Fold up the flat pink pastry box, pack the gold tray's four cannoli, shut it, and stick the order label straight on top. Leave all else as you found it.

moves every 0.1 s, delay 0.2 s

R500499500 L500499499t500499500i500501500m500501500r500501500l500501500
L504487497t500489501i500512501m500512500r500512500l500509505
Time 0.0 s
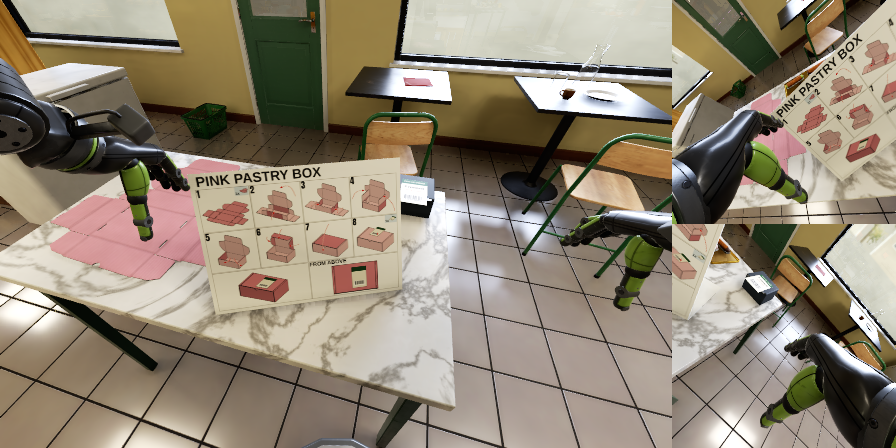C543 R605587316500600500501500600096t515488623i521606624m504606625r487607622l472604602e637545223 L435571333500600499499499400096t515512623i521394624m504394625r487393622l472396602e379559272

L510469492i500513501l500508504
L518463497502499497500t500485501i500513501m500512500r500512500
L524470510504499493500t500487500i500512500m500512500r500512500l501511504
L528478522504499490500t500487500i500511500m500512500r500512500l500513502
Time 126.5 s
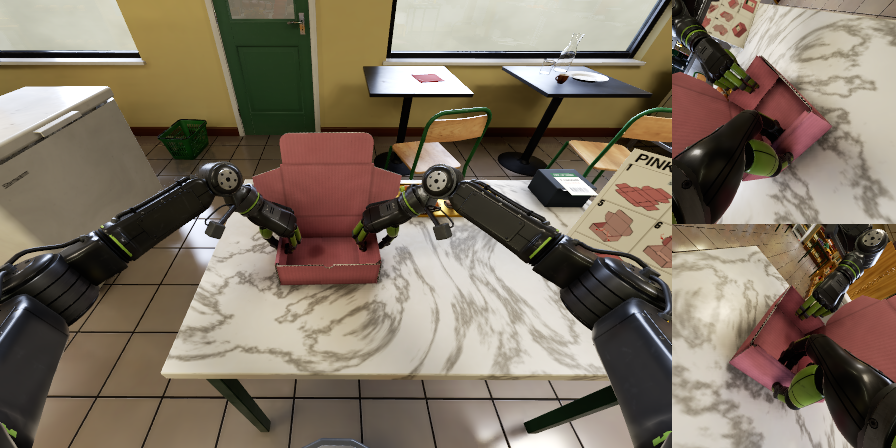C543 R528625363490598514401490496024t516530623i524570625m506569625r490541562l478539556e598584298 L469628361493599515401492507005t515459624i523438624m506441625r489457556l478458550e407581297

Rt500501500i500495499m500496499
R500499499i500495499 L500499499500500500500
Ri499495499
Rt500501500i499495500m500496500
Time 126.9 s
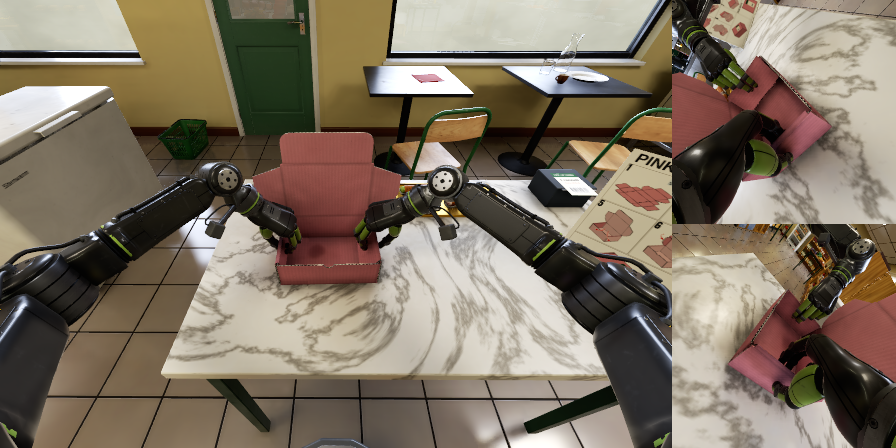C543 R528625363488598514401488496022t516531623i524569625m507568625r490541562l478539556e598584298 L469628361493599515401492507005t515459624i523438624m505441625r489457556l478458550e407581298

hold
Rt500502499i500495499m500497499
Ri500495499m500496499
R502499499500500502500t500504499i500494498m499495498
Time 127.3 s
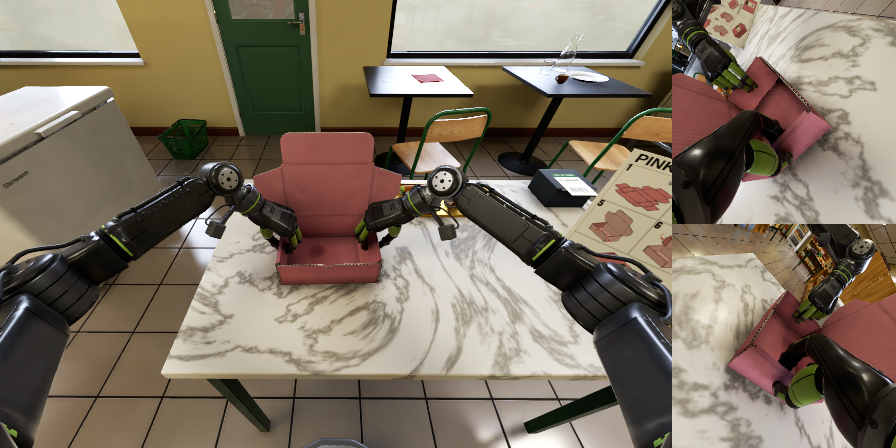C543 R527625363488598514401488496019t516532623i524567626m507566625r490541562l478539556e598584298 L469628361493599515401492507005t515459624i523438624m505441625r489457556l478458550e407581298

R503498500500500505500t500505499i499493498r500500499
R504498500500500505500t500506499l501501499
Rt500507498i499493498m500494498
Rt500507498i499492498r499501499l500501499
R501498499t501508498i499491498m500493498l500500499
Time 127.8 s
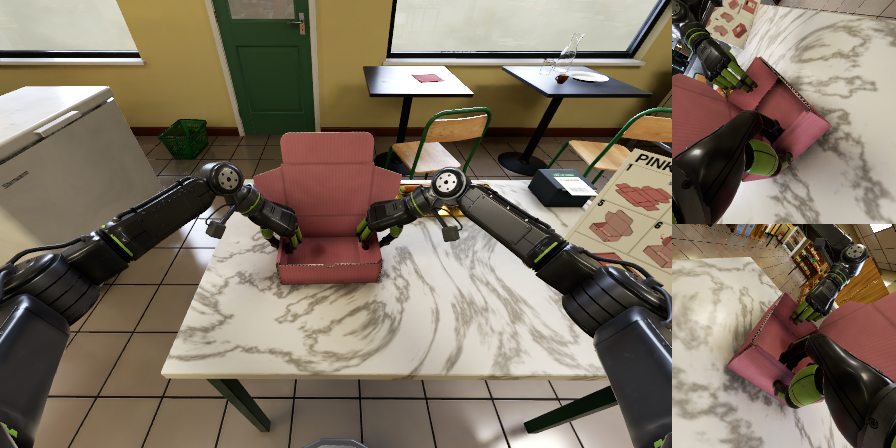C543 R528625363482598514402483495017t516534623i524566625m506565625r490541562l479540556e599586297 L469628361493599515401492507005t515459624i523438624m505441625r489457556l478458550e407581298

Rt501509498m500492498r500501498
Rt501510497i499490498m500492497l500500499
Rt501512496i499489497m500491496
Rt501514496i498488497m499490496l500500499
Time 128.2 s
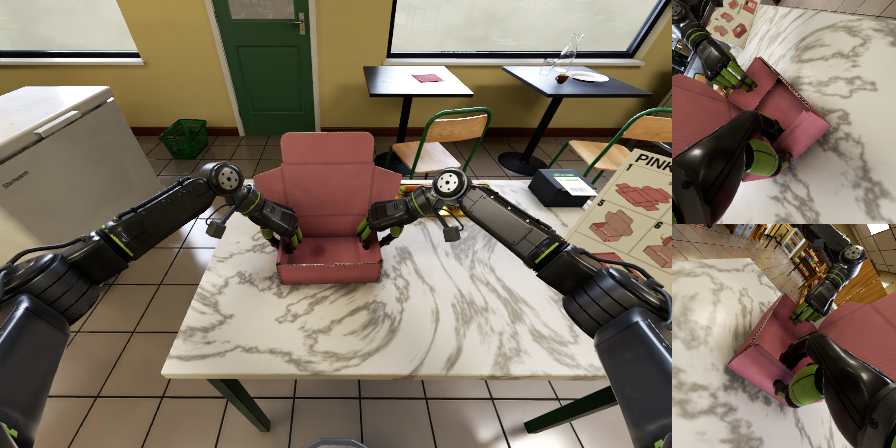C543 R528624363482598514402483496016t516534623i524566625m506565625r490542560l479540555e599586297 L469628361493599515401492507005t515459624i523438624m505441625r489457556l478458550e407581298

Rt501515495m499490496r500500499
Ri498487496m499489496l500501499
R501499499500500501500t502516494r499500499
R502502500500499504500t502517493i498486495m500488495r499501499
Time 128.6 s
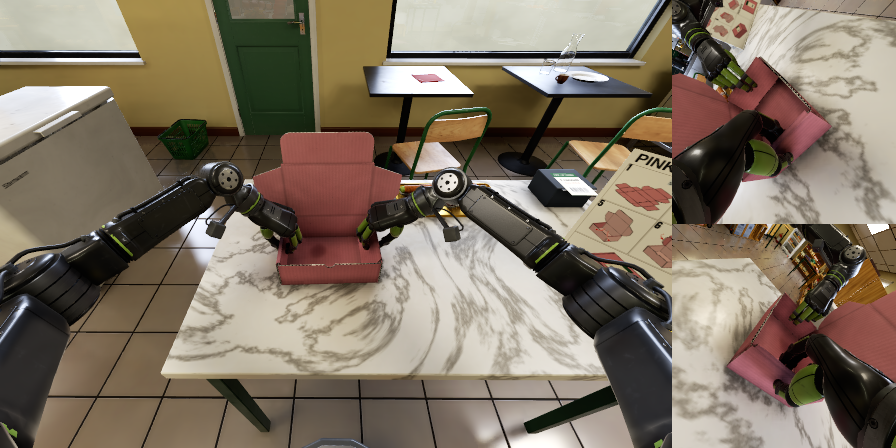C543 R528624363482598514402483496015t515535623i523565626m506564625r490542559l478540554e599586297 L469628361493599515401492507005t515459624i523438624m505441625r489457556l478458550e407581298

R503505501500498506500t502518493r500501499l501500499
R503507501500498506500t502519493m500487495r500501499
R502510502500499504500i498485495m499487494r500500499
R501512502500500503500t502519493i498484495m499486494r500500499l500500499
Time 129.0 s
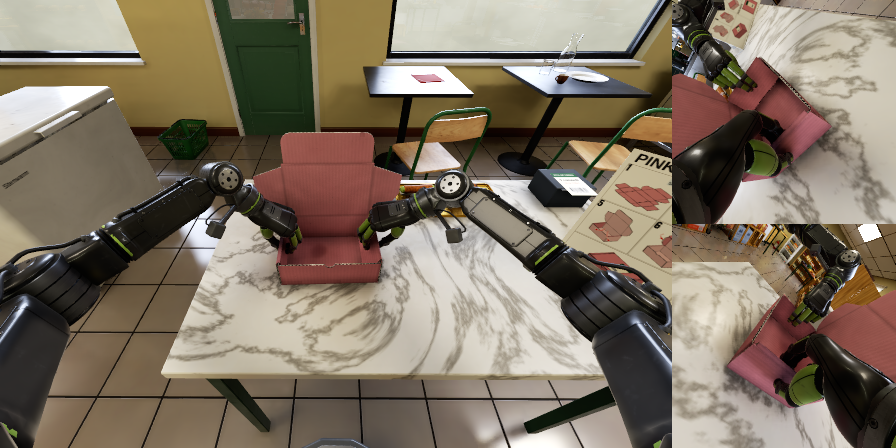C543 R528625363477596513403478494013t516536622i523565626m507564625r490542558l478541553e599587297 L469628361493599515401492507005t515459624i523438624m505441625r489457556l478458550e407581298

R500515501t502520492r500500499
R500517501499500500500
R498519501499500498500
R496518501500501491500
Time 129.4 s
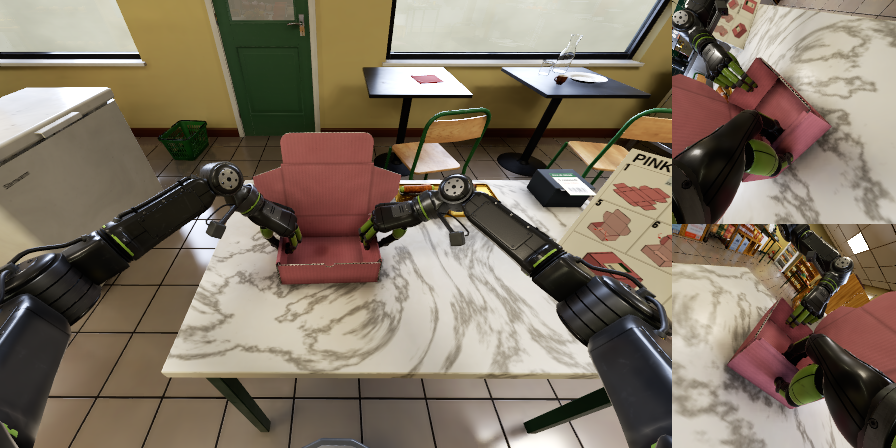C543 R529626365472595513404472493009t516540621i524565626m507564625r490542557l478541552e597590297 L469628362493599515401492507005t514459624i523438624m505441625r489457556l478458550e407581299

R494517500500502485500
R493518500499502483500
R493517500499502483500
R495514500499502485500
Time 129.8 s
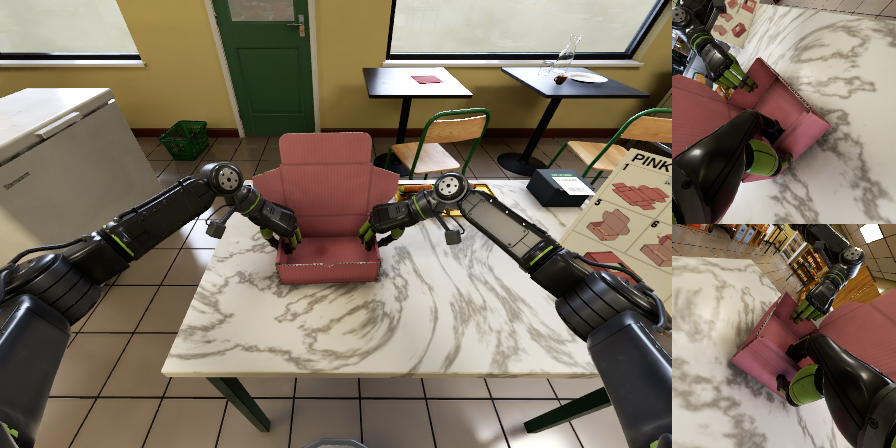C543 R528627365485598514401485494004t516542620i523561625m507561624r490542556l478541552e596586300 L468628362493599515401492507005t514460624i523438624m505442624r489457556l478458550e407581299

R497510500499502486500
R499506500500502487500
R500504500500502489500e495488507
R501504500e496493505
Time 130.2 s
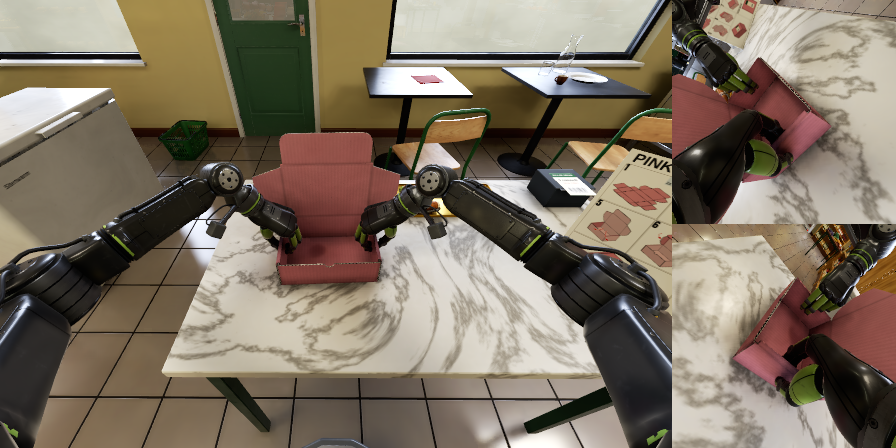C543 R528627365506599514400506497004t516539621i523558624m506558622r490543557l478541552e594581303 L469628362493599515401492507005t515460624i523438624m505442624r489457556l478458550e408581299

hold
R502504500500500499500 Lt499484493m500516491
hold
R502504500500500502500t502517493i499492497m499493498r500501499l500501499
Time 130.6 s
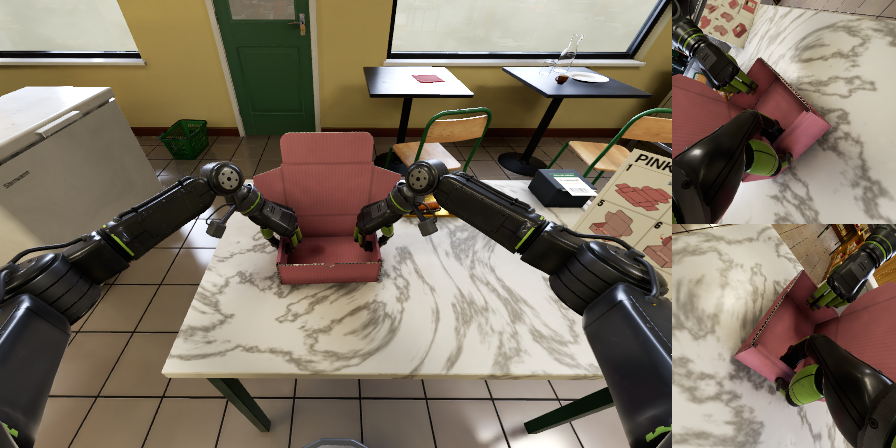C543 R528627364513598515401513498004t516539622i523558624m506558622r490543557l478541552e593579303 L469628361493599515401492507005t514459624i523438624m504442624r489457556l478458550e408581298

R503503500499499509500t502516493i499493497m499494498
R504502500499498515500t502515494
R504501499500498518500t502514494m500495498
R503501499500498519500t502513495i499493498
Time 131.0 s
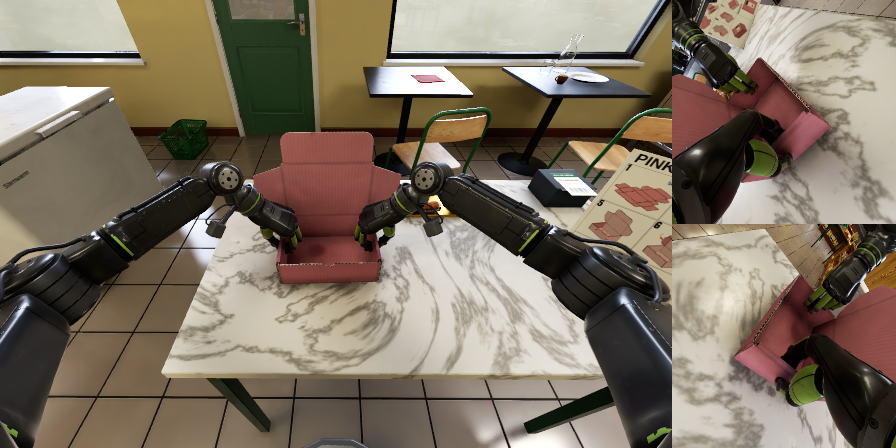C543 R528627364500599514400501496004t515539621i523558624m506558623r490543556l478542551e596582301 L469628361493599515401492507005t513460624i523438624m503442624r489457556l478458550e408581298

R502501500499498517500
R501502499499498514500t502513495i499491497m499491497
R500504499500499511500i499490497
R500506499500499508500
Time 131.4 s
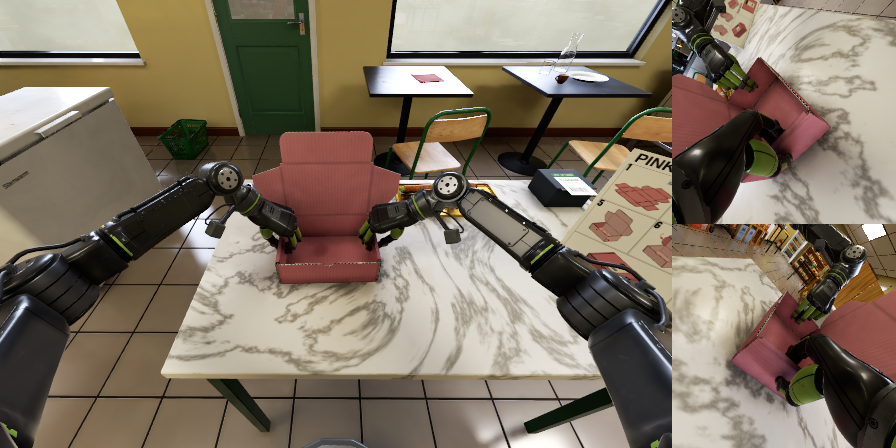C543 R528627364478597513403478493004t516540621i523559624m506559623r490544556l478542551e597587297 L469628361493599515401492507005t513460624i523438624m503442624r489457556l478458550e407581298

R499510499499499505500i499491497
R499512499499500503500
hold
hold
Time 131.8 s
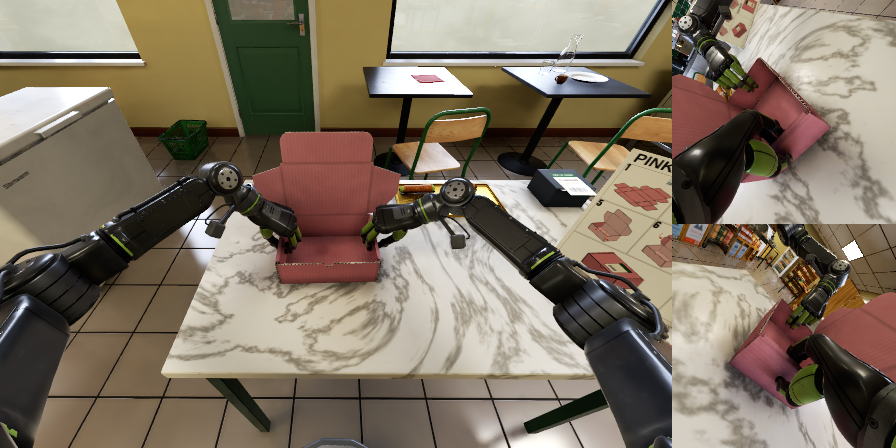C543 R528627365467593513406468491004t515540621i524558625m506558624r490544557l478542551e597591296 L469628362493599515401492507005t513460624i523438624m503442624r489457556l478458550e407581299

R498514499498500499500
R498516499
R498518499498500498500 Lt502483493i499503499m502515492
R498520499
hold
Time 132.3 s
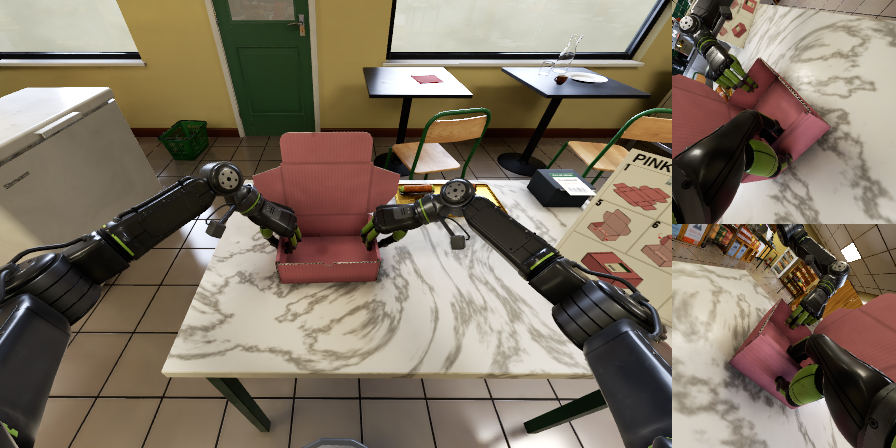C543 R528628365467593514406468491004t516540621i524558625m506558624r490544557l478542551e597591297 L469628362493599515401492507005t513460624i523439624m503442624r489457556l478458550e408581299

hold
R497520499497501495500
R496520499497502492500
R496520499497502491500
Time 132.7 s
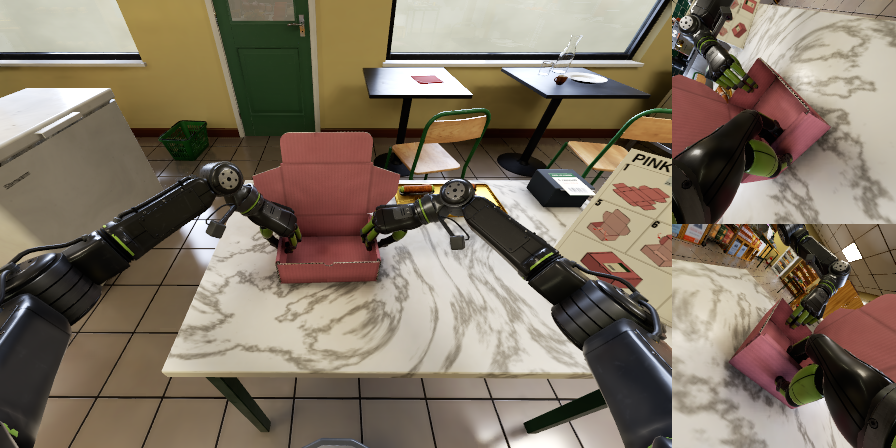C543 R528628365468594514405469491003t516540621i524558625m506558624r490544557l478542551e597591297 L469628362493599515401492507005t513460624i522439624m503442624r489457556l478458550e408581299

R496520499498501491500
hold
R497520499497500497500 Lm503514493
hold
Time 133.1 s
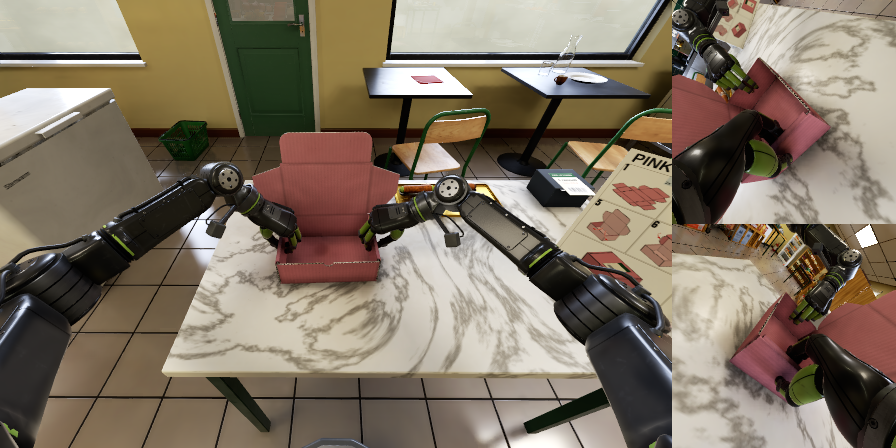C543 R528628366478596516402479493004t516540621i524558625m506559624r490544555l478542550e597589298 L469628362493599515401491507005t513460624i522439624m503442624r489457556l478458550e407581299

R498519499
Lt499482493m498512495
hold
R498518499497501496500t501509498i499494498m500495498
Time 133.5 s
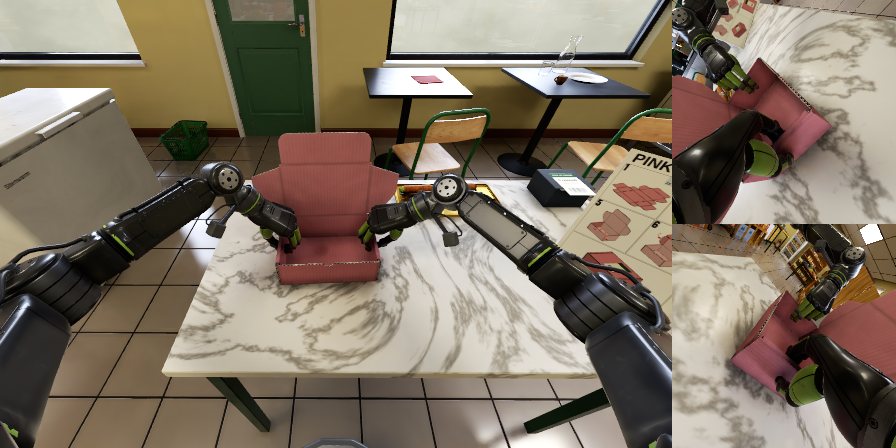C543 R528628365479596516402480493004t516540621i524558625m506559624r490544555l478542550e597589298 L469628362493599515401492507005t516460624i522439624m508442624r489457556l478458550e408581299

R498515498497501493500t500505500i499496499m500496499e497496504 Li500502500m499513493
R498512498498501491500t500503500i499497499m500497499
R498508498498501490500t500502500i499498499m500498499 Lt499485494i500501500m499512494
R498505498498501490500t500501500i500499500m500499500 Lt498489496i500499500m499509496
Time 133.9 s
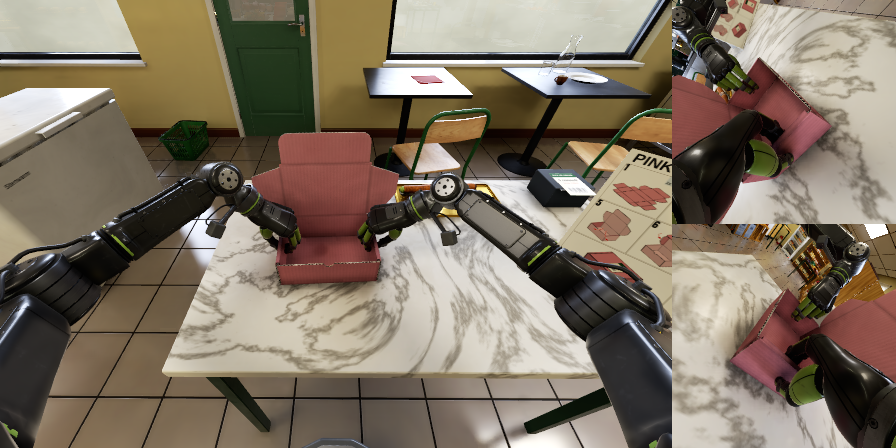C543 R528628365484598515401485494005t515538622i524558625m506559624r490544555l478542550e597586299 L469628362493599515401492507005t515460624i522439624m507442625r489457556l478458550e407581299

R499501499498501491500t500501500l501500501
R500499498499501493500t501501500i500501500m500501500r500499502l501499501
R500499498i500499500m500499500l501499502 Lt497491497i501499500m499508496
Rr500499502 Lt498494498i501498500m499507497
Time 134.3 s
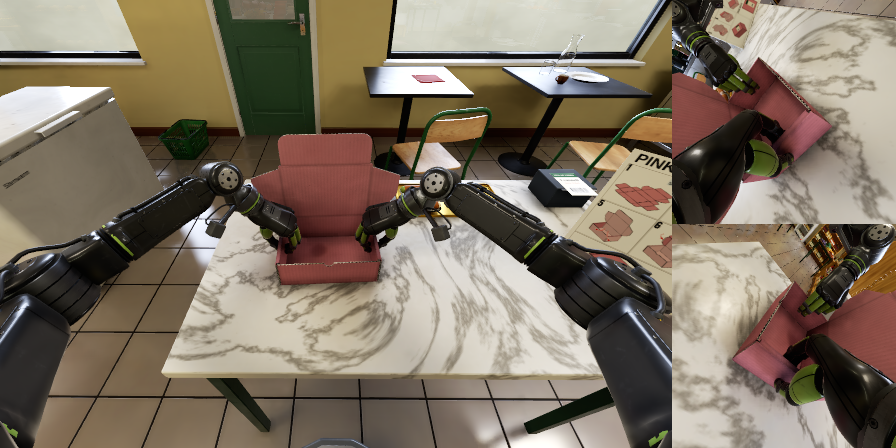C543 R528628364498599514400498496007t515537623i524559625m506559624r490544556l478542551e596582301 L469628361493599515401492507006t515460624i522438624m507442625r489457556l478458550e408581298

Rt500501500r500499502l500499502
hold
R500499499500500499500t501505499i499496499m500497499r500499502l500500502 L500499499500499500500
R499499500500500496500t502512496i499493498m500494498r500500501l500500501 L500500499500496501500
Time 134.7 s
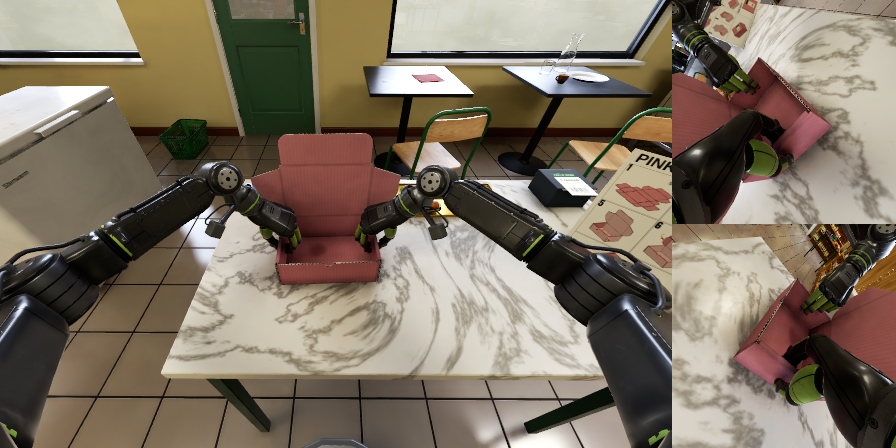C543 R528628364499599514400500496008t515537623i524559625m506559625r490542558l478541553e596582300 L469628361493599515401492507007t515461624i523436624m506442625r489457556l478458550e407581298

R499500500500500495500t502517493i498490496m500491496r500500499l500501499 L501500499500493501500
R499500500500500495500 L501500499500493501500
R499499498500501495500t502517493i498490496m499491496r499501498l501501498 L501500498500494501500
R500499493501502496500m499492497r499501498 L502500495500496501500
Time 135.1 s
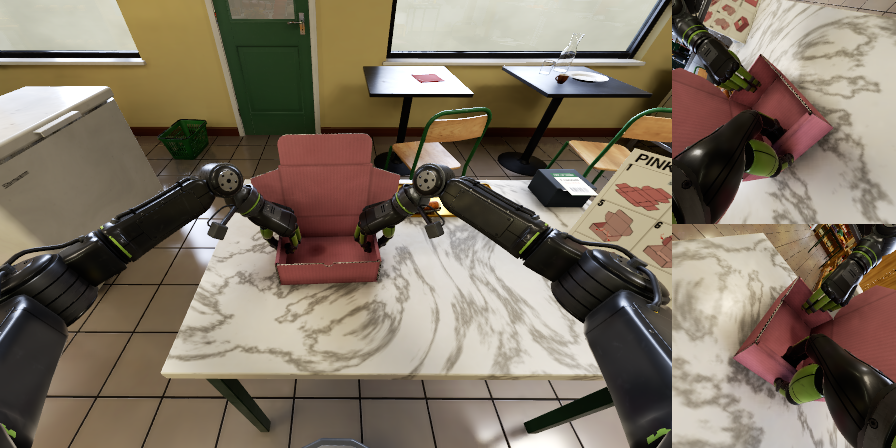C543 R528628364505599514400505496005t516538623i523558625m507558624r490542558l478541553e594581302 L469628361491599514400491500008t515462624i523436624m506442625r489457556l478458550e407581297

R502499487501502498500i499491497l500500499 L504499492500499501500
R505499482500503499500t502518493l500500499 L505499489501502501500
R505499483500503499500 L504499489500503500500t500491497
R502499491500502500500
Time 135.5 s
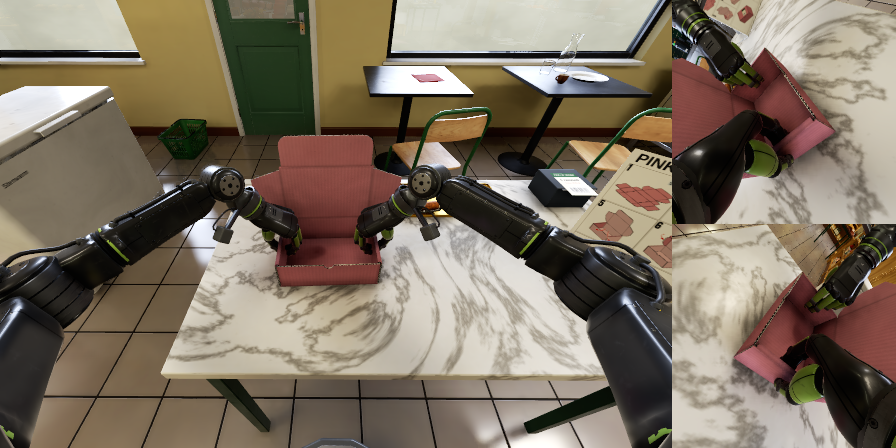C543 R528628360510598514401510499005t515538623i524557625m506557624r490543557l478541552e598580300 L470628359489598514401489496008t514462625i523436624m506442625r489457556l478458550e405581296

R500500497
L500499500
Lt501491497i500501500
Lt501492497
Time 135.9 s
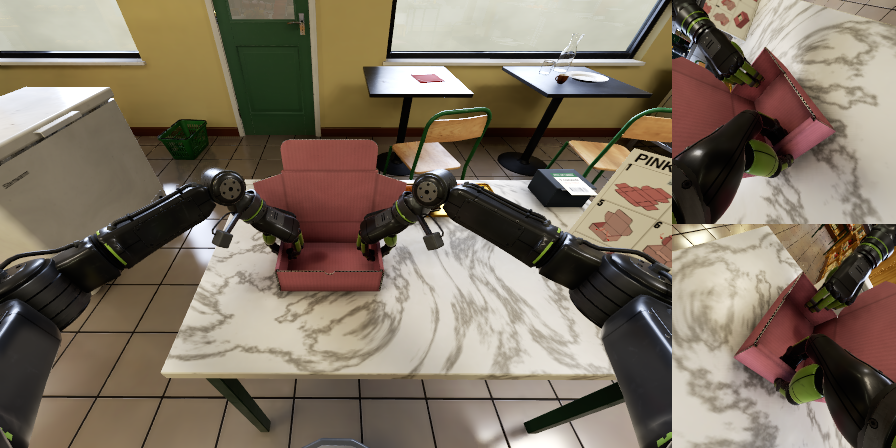C543 R529628357510598514401510502005t515538623i524557625m506557624r490543556l478542551e599581299 L471628357489599514401490498008t514462624i523436624m506442625r489457556l478458550e405581296

Lt501491497
L501499500t501488496i500501500m499508496
Lt501486495i500502499m499509495
Lt501484494i500503499m499510495
Lt502482493i499503499m500511495
Lt502480492i499503499
Lm499512495
L500499499 B507499500
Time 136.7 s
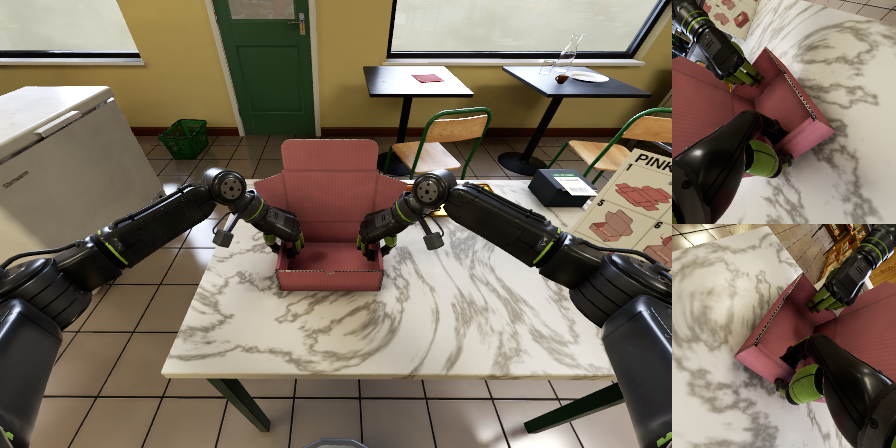C543 R529628357510598514401510502005t515538623i524557625m506557624r490543556l478542551e599581299 L471628357489599514401490498005t515461624i522440623m507442624r489457556l478458550e405581296

Li500501500 B519498500
L501501502500500500500 B531496501
B539495501
L501501503 B541495501
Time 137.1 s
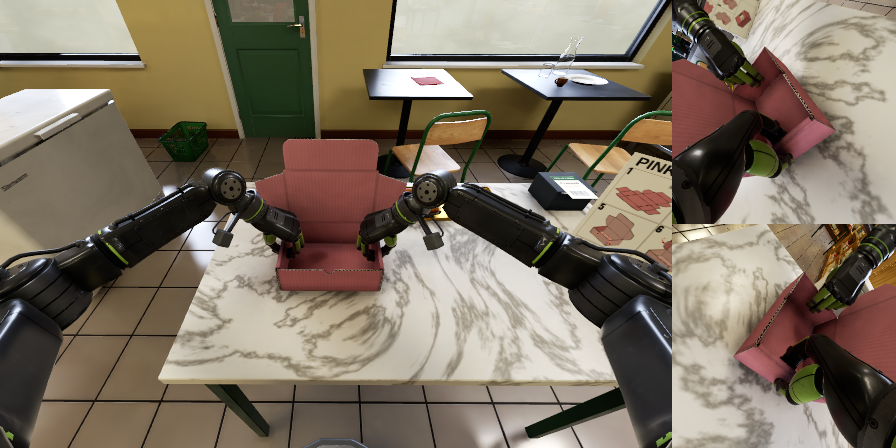C543 R529628358510598514401510502005t515538623i524557625m506557624r490543556l478542551e600581301 L471628358490598514401490499005t514461624i522440623m506442625r489457556l478458550e406582298

B537495501
R500499497 B528496501
B515498500
hold
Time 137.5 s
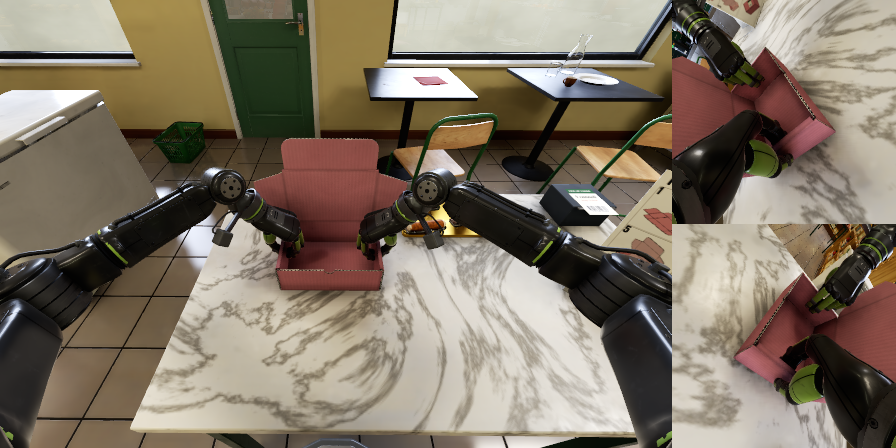C543 R529628357510599514401510502005t516537623i524557625m506557624r490543556l478542551e599580298 L471628357490599514401490499005t514461624i522440623m506442625r489457556l478458550e405581295

hold
Lt503481493m500513494
hold
hold
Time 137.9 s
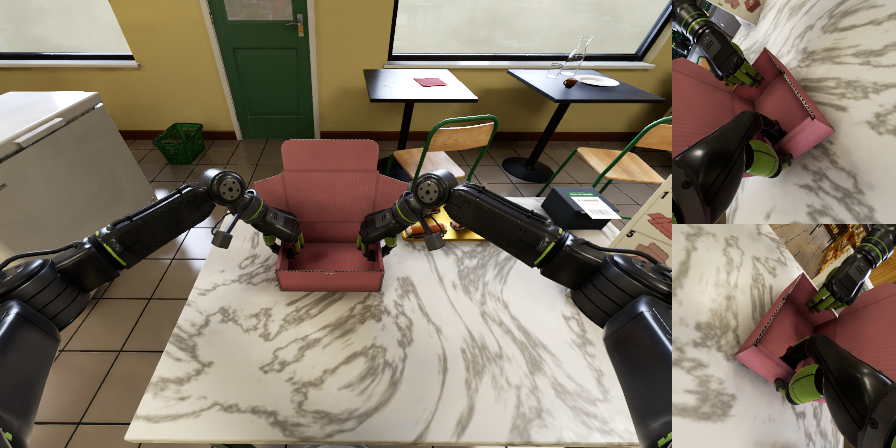C543 R529627357510598514401510502005t515537623i524557625m506557624r490543556l478542551e600581299 L471628357490598514401490499005t514461624i522440623m506442625r489457556l478458550e405581296

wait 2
R500499499t502518493i498492497m500494497 L500499499t502482493m498512494
Rt501509497i499496499m500497499 Lt501491497m499506497
R501500500500500501500t500499500i500501500m499500500 Lt500501500i500499500m501500500
R501500501500499501500t500498500i500502500m500502500 L499499499500500499500t500502500i500497500m501498500
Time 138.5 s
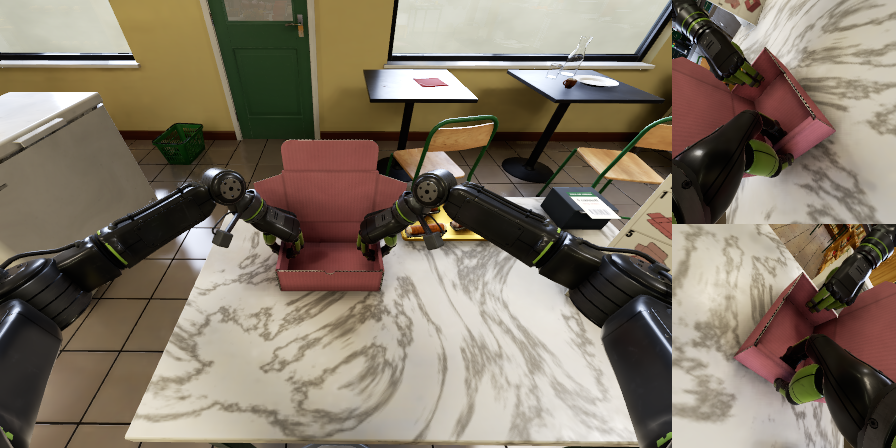C543 R529628357510598514401510502005t515537623i524557625m507557624r490543556l478542551e599581299 L471628357490598514401490499005t515461624i522440623m506442625r489457556l478458550e405581296

R502498501500499501500t500496500i500504500m500504500 L499500499t500504500i500495500m501496500
R501488501500499504500t500488500i501511500m500512500r500499502l500499501 Lt500515500i500487502m500488500r500502502l501501502
R500477500500499506500t500477501i501524500m500522500r501497504l501497503 L500499499500500499500i501489502m499487500r501503504l500501503
R501467498501500506500i500520500m500520501r500498506l501498505 L500494499500500498500i501494501m499491500r500502506l501502506
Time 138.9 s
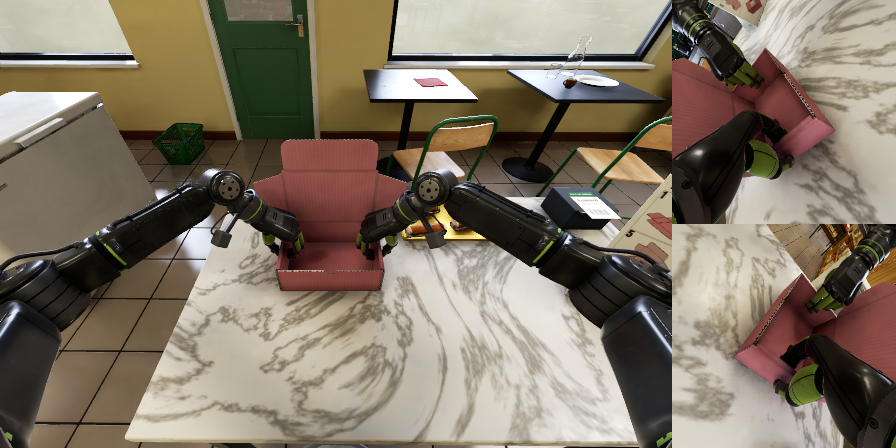C543 R529626358506599514400507500016t515532623i524562625m506563624r490542557l478541551e600581299 L471628357491599514400491499017t515467625i523434624m507436625r490457556l478459551e405582296

R505463497501501507500i499512500m500512500r500499504l501499503 L500490498500500497500i501501500m499498500l500500504
R516467496501502512500m500503500l500500502 L501486498500500497500t500501500r500500503l500500502
R528474494502504517500r500500502l500500502 L501484499500500497500i500501501r500500502l500500502
R536481496503507519500 L500480499500500497500r500500502
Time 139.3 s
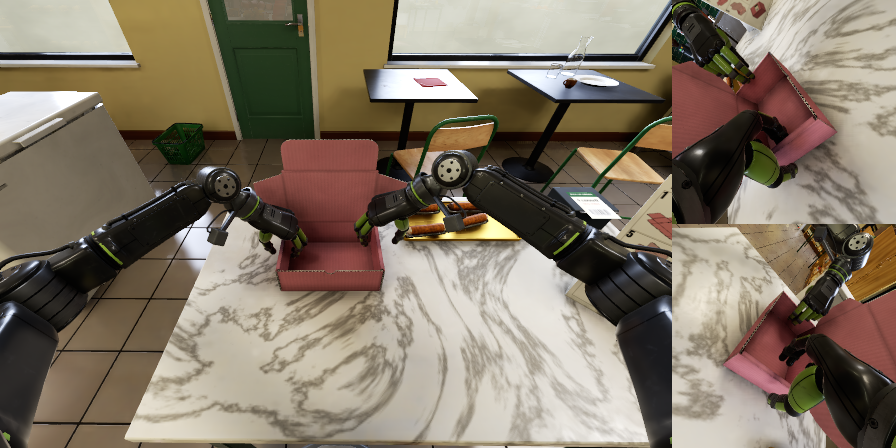C543 R532612357494599515400493502054t515512624i524582625m506582625r490540562l479539556e606578296 L471625357495599514400495499034t515478625i524429625m506428625r490459562l478460556e404581295

R539486500503510518500r500500502e530506467 L499477498501500497500r500500502
R540493508502515513500r500500502l501500502 L496477496501499497500r500500502l501500502
R540497517501519508500r500500502 L492480493501497497500r500500502
R540501523500522504500r500500502 L487482491502496498500
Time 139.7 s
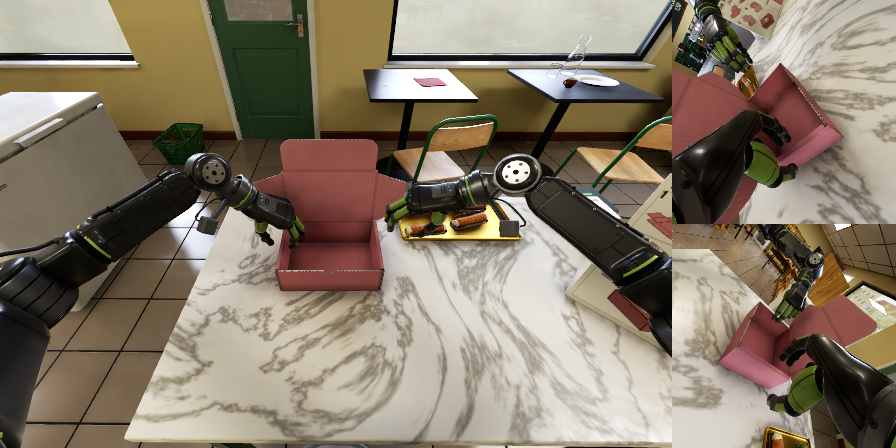C543 R548605359472593523406468516055t515512624i524582625m506581625r490540564l478539558e618581282 L470616356499599515400499498034t515478625i524429626m506428625r490460565l478460558e401579294

R540502526499524501500l500500501 L484483488502495497500l500501501
R540502527499524500500 L482485485502493497500
R540502527499525500500 L479486484503492497500
R540503527499525501500e504492498 L478487483503492497500
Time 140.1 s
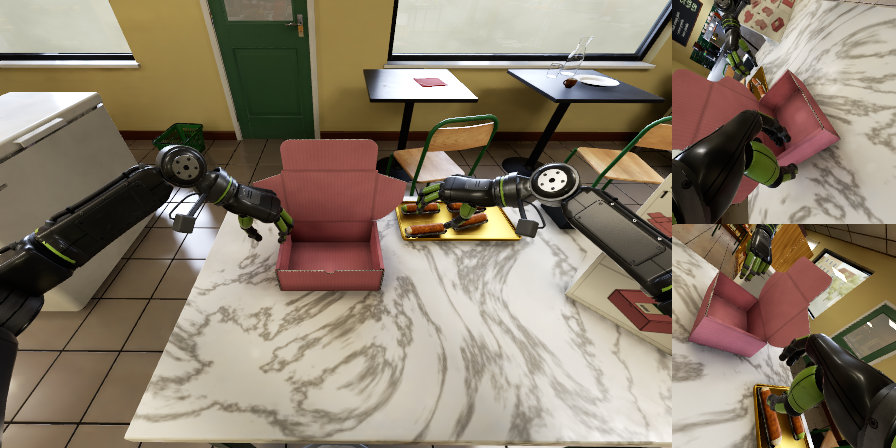C543 R566606370478593531419465547055t515512624i524582625m506581625r490540566l479539560e623580277 L464608352502598518401503490034t515478625i524429626m506428625r490460566l478461560e393577287

R541503527499524501500 L477487482503492496500
R541502528499524500500 L477488482503492496500
R539502528499525500500 L477488482503492497500
R538503527500524500500 L478488482503491497500e480486467
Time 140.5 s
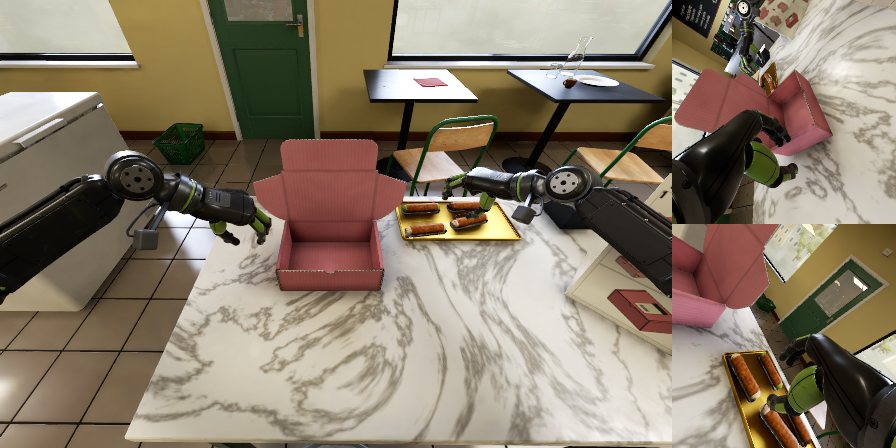C543 R583608381487593534439465571055t515512624i524582625m506581625r490540566l479539560e624577276 L455604345504597523403509479034t515478625i524429626m506428625r490460566l478461560e385575278

R535507524500522500500 L478488482503491497500e481483465
R523518516500515500500 L477488482503492497500
R510527507500507500500 L479489483503493497500
R503520502 L488493490502495498500
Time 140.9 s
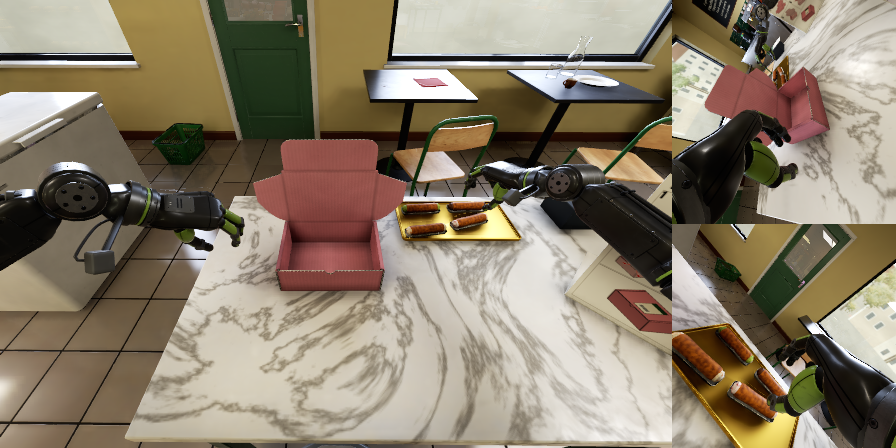C543 R600612393498593536468466588055t515512624i524582625m506581625r490540566l479539560e621577281 L444598337505596529407515466034t515478625i524429626m506428625r490460566l478461560e375567259

R501506500500501499500 L497497496
hold
L500499500
R499499499
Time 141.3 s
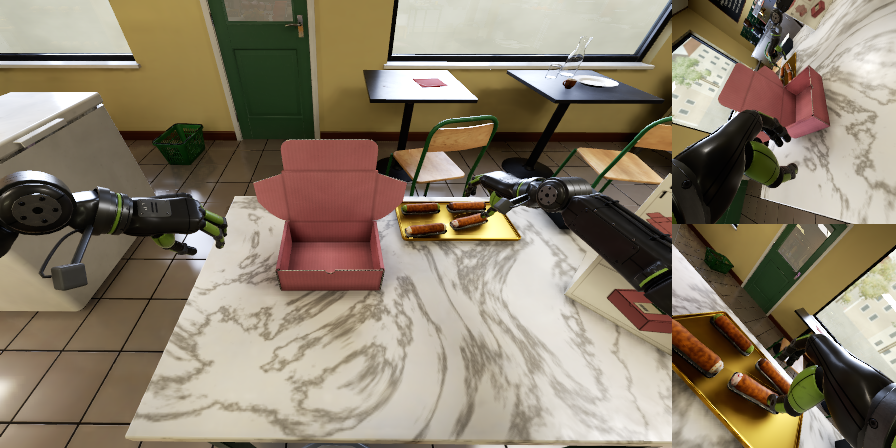C543 R601618394500594535471466589055t515512624i524582625m506581625r490540566l479539560e620579281 L441596335505595531409517462034t515478625i524429626m506429625r490460566l478461560e373564253

hold
R499499499 L499499498
hold
hold
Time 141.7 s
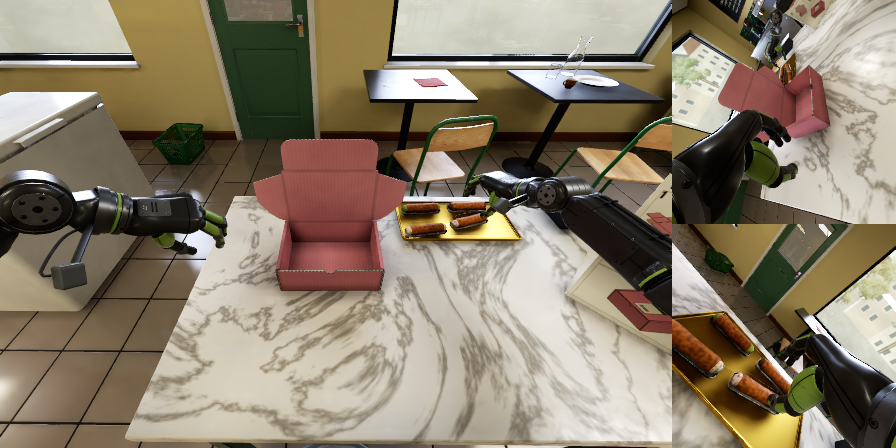C543 R601618394500594535470466589055t515512624i524582625m506581625r490540566l479539560e620579281 L441596335505595531409517462034t515478625i524429626m506429625r490460566l478461560e373564253

hold
R499509500t500505500i500495500m500496500
R499520501
R499523500t500505500i500495500m500495500
R500521500t500504500i500495500m500496500
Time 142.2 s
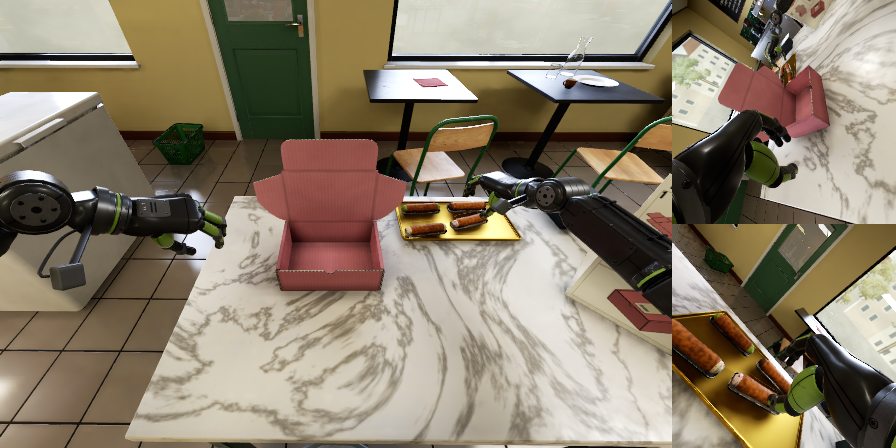C543 R600621395500594535470466589051t515514624i524580625m506579625r490540566l479539560e619581282 L441596334505595531409517462034t515478625i524429626m506429625r490460566l478461560e373564253

R500520499t499504500i500495500m500496500
R500518499t499504500i500495500m500496500
R500510499t500504500i500495500m500496500
Rt500501500i500495500m500496500
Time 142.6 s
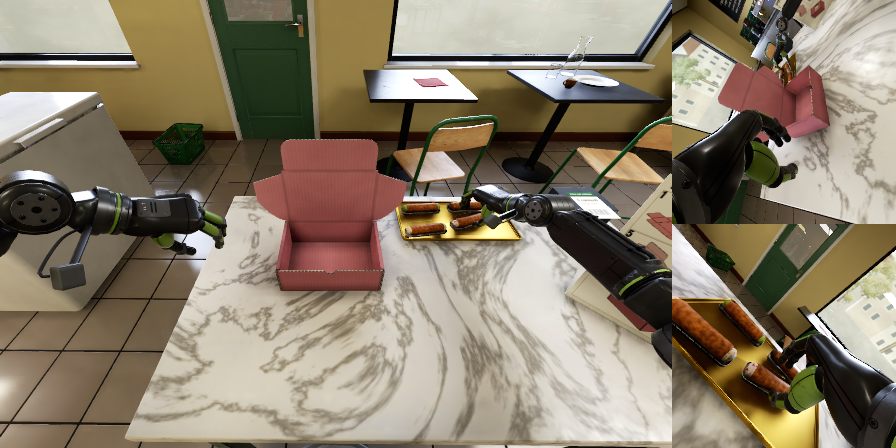C543 R600631395500594535470466589040t515519624i524573625m506574625r490540566l479539560e617585282 L441596334505595531409517462034t515478625i524429626m506429625r490460566l478461560e373564253

R500500499t500498500i500495500m500496500
Ri500495500m500496500
Ri500495500m500496500
Ri500499500m500496500
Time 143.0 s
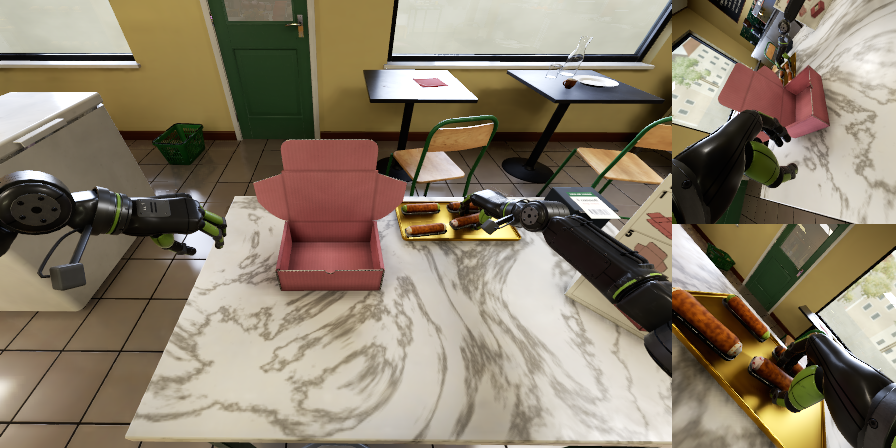C543 R600632395500594535470466589032t515521624i524567625m506569625r490540566l479539560e616585282 L441596334505595531409517462034t515478625i524429626m506429625r490460566l478461560e373564253

Ri500501500m500496500
Rm500496500
Rt501503500i500497500m500499500
Rt501509499i499494499m500498499r500500498l500500498
R500498499t501515498i499492498m500495498r500500497l501500497
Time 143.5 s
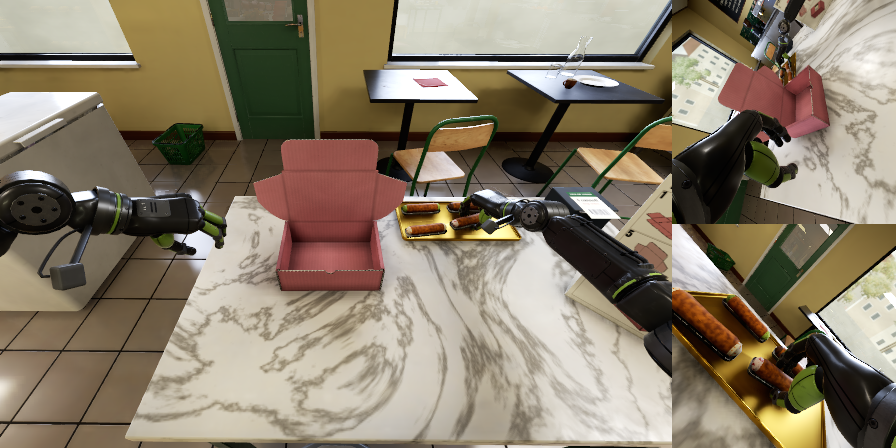C543 R600632395500594535470466589030t515520624i524566626m506565625r490540566l479539560e616585282 L441596334505595531409517462034t515478625i524429626m506429625r490460566l478461560e373564253

R500488499t501515497
R500475499t501515497i499491498m500492498r500500497l501501497
R500462499501499500500t501513497i499491498m500492498r500500497
R498456497501498500500l500500498e509481498
